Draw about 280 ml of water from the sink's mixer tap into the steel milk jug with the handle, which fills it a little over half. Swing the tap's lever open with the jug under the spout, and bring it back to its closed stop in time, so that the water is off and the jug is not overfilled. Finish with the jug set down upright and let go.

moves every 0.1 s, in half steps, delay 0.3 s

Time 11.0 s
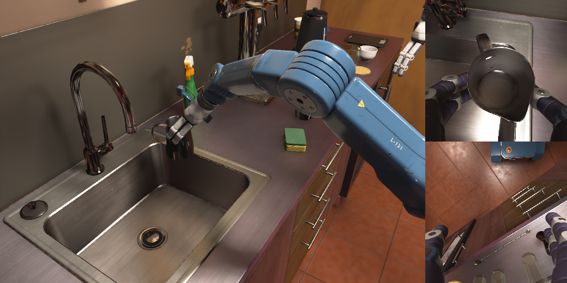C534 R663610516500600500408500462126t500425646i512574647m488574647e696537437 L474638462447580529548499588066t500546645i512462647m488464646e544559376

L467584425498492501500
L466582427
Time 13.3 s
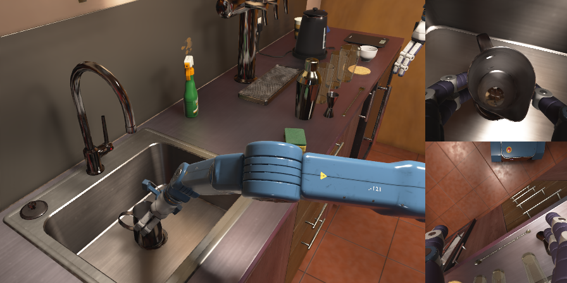C534 R663610516500600500408500462126t500425646i512574647m488574647e696537437 L452687428444580523538500592073t500550645i512459647m488461647e526593358

hold
Lt500498500
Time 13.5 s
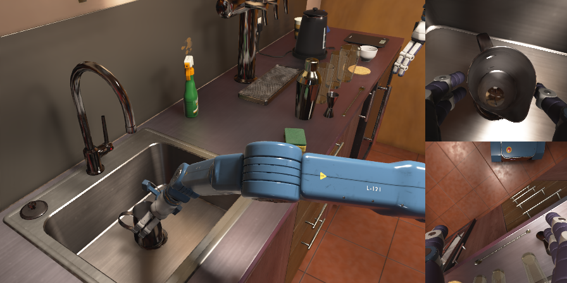C534 R663610516500600500408500462126t500425646i512574647m488574647e696537437 L452688428444580523538500592094t500559646i512447647m488448647e526593358

hold
L506492485
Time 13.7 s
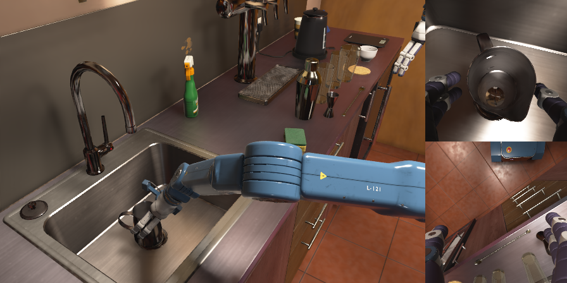C534 R663610516500600500408500462126t500425646i512574647m488574647e696537437 L452688428444580523538500592094t500557645i512445646m488445646e526593358

L506478485
L504462485
L502442486
L502432484
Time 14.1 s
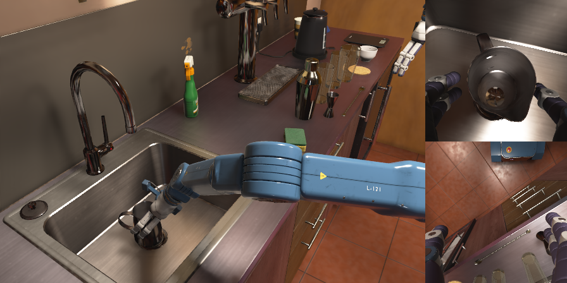C534 R663610516500600500408500462126t500425646i512574647m488574647e696537437 L452687427444580523538500592094t500556645i512445646m488445646e526593358

L503438482
L505452483
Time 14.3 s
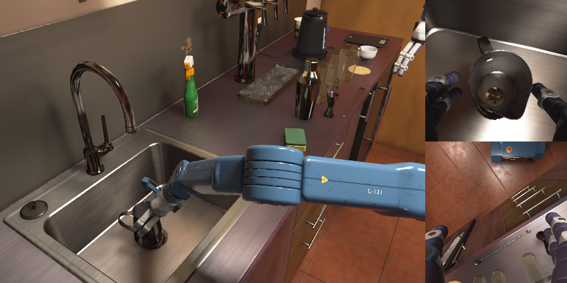C534 R663610516500600500408500462126t500425646i512574647m488574647e696537437 L452684428444580523538500592094t500556645i512445646m488445646e526593355

L505472483
hold
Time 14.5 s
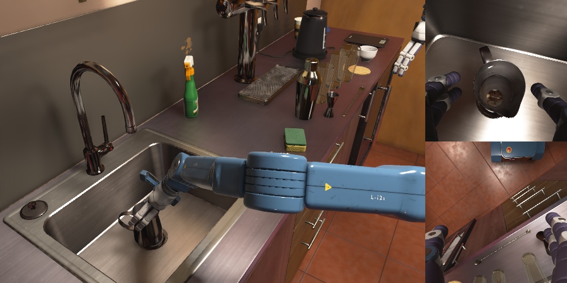C534 R663610516500600500408500462126t500425646i512574647m488574647e696537437 L451678428444580523538500592094t500556645i512445646m488445646e527593351

hold
hold
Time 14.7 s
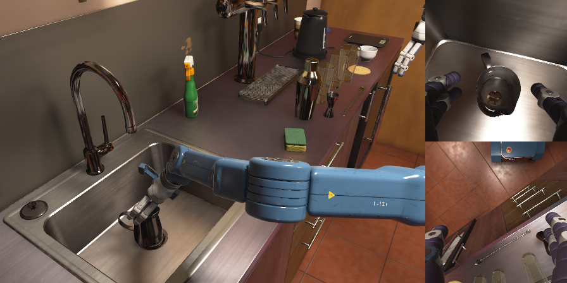C534 R663609516500600500408500462126t500425646i512574647m488574647e696537437 L451672428444580523538500592094t500556645i512445646m488445646e527593349

L502486484493506504500t500488500i500513500m500513500
L499476487484516512500
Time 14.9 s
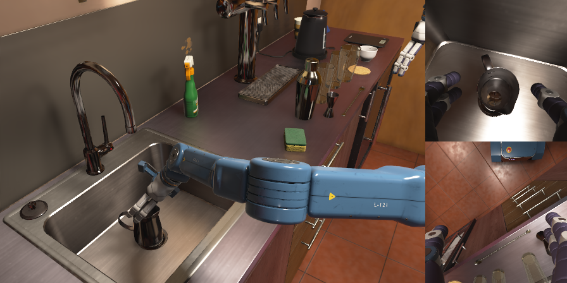C534 R663610516500600500408500462126t500425646i512574647m488574647e696537437 L451672428444580523538500592094t500556645i512445646m488445646e527593349

L496466493474526520500i500513500m500513500
L494458498464534525500t500495500i500512500m500512500
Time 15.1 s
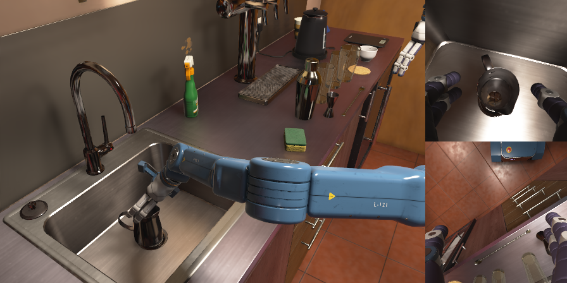C534 R663610516500600500408500462126t500425646i512574647m488574647e696537437 L451672428444580522539501592093t500556645i512445646m488445646e527593349

L493454504459540528500t500497500i500512500m500512500
L493452511456542532500t500495500i500512500m500512500
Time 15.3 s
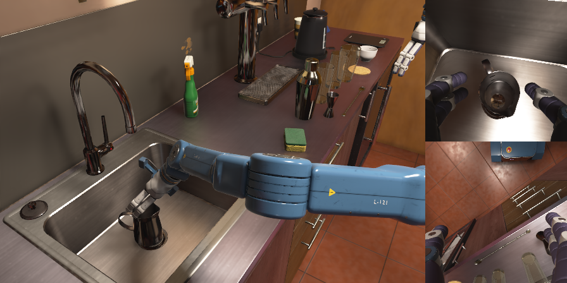C534 R663610516500600500408500462126t500425646i512574647m488574647e696537437 L450669429440578521548513587071t500545646i512457646m488457646e527591351

L496450515454544533500t500493500i500512500m500512500
L497452518452542531500t500488500i500512500m500512500
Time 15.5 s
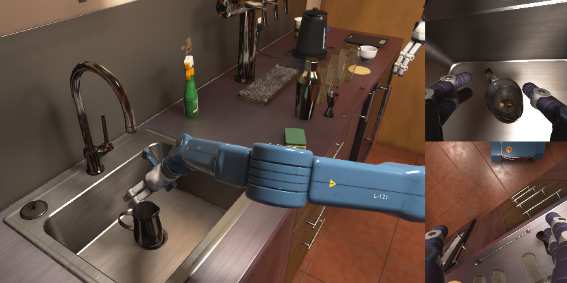C534 R663609516500600500408500462126t500425646i512574647m488574647e696537437 L449665430437575519555527579065t500544646i512462646m488462646e528589352

L496454522452540531500t500488500i500512500m500512500
L498452524452542533500t500488500i500512500m500512500
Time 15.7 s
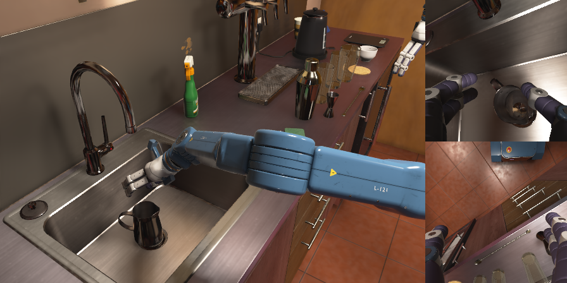C534 R663610516500600500408500462126t500425646i512574647m488574647e696537437 L447660433431570518562546563055t500541646i512469646m488469646e528585355

L497456526452542531500t500488500i500512500m500511500
L494456523450540530500t500488500i500505500m500505500
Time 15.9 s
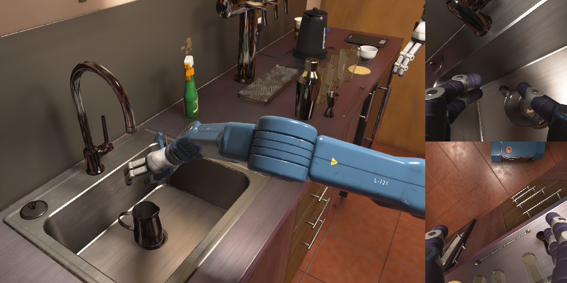C534 R663609516500600500408500462126t500425646i512574647m488574647e696537437 L447655436426565517565562544041t500535646i512476646m488476646e529582359

L491456525450540532500t500488500i500505500m500505500
L491456527450538532500t500497499i500503499m500503499
